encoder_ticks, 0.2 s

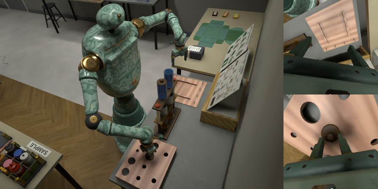R joints 52 47 -73 79 -140 84 122, 465 -329 99, 0 0 -100, 92 -40 0, 38. L joints 65 80 -72 130 111 -102 -128, 329 347 296, 0 0 -100, 49 87 0, 100. Torso joints 397. Base. Camera 866 -772 1234, -46 53 -72, 82 56 -11
2636,2578,1221,2944,456,2999,3433,38,2789,2964,1223,3528,3307,889,591,100,397,0,0,2048

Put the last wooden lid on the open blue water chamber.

2620,2558,1224,2911,455,2975,3435,38,2789,2964,1223,3528,3307,889,591,100,397,0,0,2048
